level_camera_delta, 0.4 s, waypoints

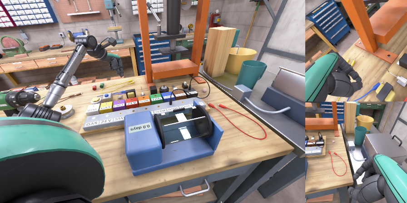R 434 119 108, -45 87 17, 36 0 93, 10, tips 15 29 124, 15 65 125, 6 44 74, -10 40 66, -21 39 60. L -190 259 617, 20 98 -1, -24 4 -97, 0, tips 15 -40 125, 17 -52 126, 6 -43 73, -10 -40 65, -22 -39 59. Base. Head 38 31. Camera 413, -5 60 80, 100 8 0

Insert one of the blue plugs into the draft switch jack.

Rt500500500i500500500m500499500r500500500l500500500 L431530544493477459512t500513500i498486499m500500501r500500501l501500501 B500500500 E499500
